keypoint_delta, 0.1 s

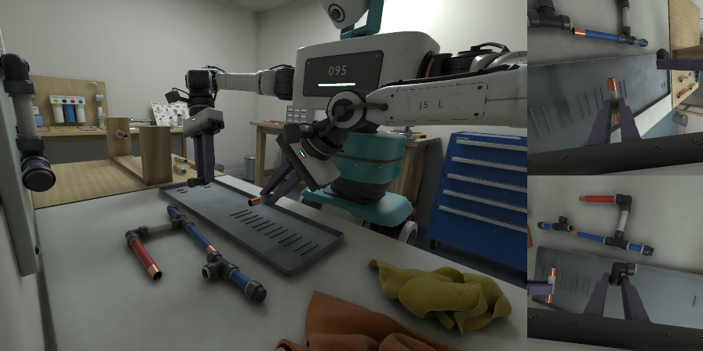R -139 185 606, 13 93 -34, -68 33 65, 25. L 23 195 523, -45 77 46, -53 -64 55, 14. Base. Camera 282, 1 27 96, 100 -5 0

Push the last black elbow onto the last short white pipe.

R525504464506487488543477453 L500500501508509493493491508 B500500500
